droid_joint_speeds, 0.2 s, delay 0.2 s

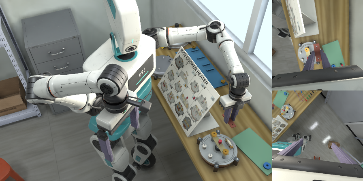R joints 1 142 22 78 -38 115 -169, 326 -390 550, 0 0 -100, 0 -100 0, 128. L joints 102 28 -106 82 -78 82 13, 527 154 179, 0 1 -100, 62 78 0, 25. Torso joints 396. Base. Camera 674 -769 1299, -41 56 -72, 84 54 -6

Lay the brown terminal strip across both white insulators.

[-0.01, 0.00, 0.00, 0.00, 0.00, 0.00, 0.00, 0.00, -0.15, -0.47, 0.01, -0.04, -0.08, -0.13, 0.43, 0.84, 0.000, 0.000, 0.000, 0.00]
